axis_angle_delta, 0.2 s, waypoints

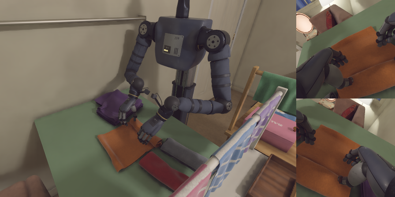R 446 -24 862, 3 24 -97, 99 -16 -1, 45, tips 15 17 125, 21 77 126, 4 77 125, -12 77 122, -28 79 109. L 469 114 862, -5 -24 -97, -99 16 1, 45, tips 15 -17 124, 21 -77 126, 4 -77 125, -13 -78 122, -28 -80 110. Base. Camera 909 486 1441, -66 -54 -53, -65 76 3

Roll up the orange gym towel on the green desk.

right position: 3.2 -0.6 0.4; rotation: 0.16 -0.98 -0.10 0.4; gripper: 4.8; thumb: 0.0 -0.2 0.0; index: 0.0 0.2 0.0; middle: 0.0 0.2 0.0; ring: 0.0 0.3 0.0; little: 0.0 0.3 0.0
left position: 3.2 -0.5 0.3; rotation: -0.41 -0.91 -0.05 0.4; gripper: 4.8; thumb: 0.1 0.2 0.0; index: 0.0 -0.2 0.0; middle: 0.0 -0.1 0.0; ring: 0.0 -0.2 0.0; little: 0.0 -0.2 0.0
base: 0.0 0.0 0.0
